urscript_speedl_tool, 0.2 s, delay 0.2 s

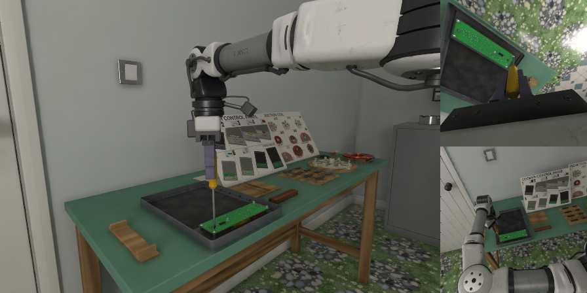R -23 138 512, 1 100 0, -2 0 -100, 19. Base. Camera 299, 0 16 99, 100 2 0

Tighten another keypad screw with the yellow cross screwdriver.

speedl(in_tool([0.003, 0.008, 0.002, 0.00, -0.01, -2.25]), a=5)
rq_move(233)
set_base([0.000, 0.000, 0.00])
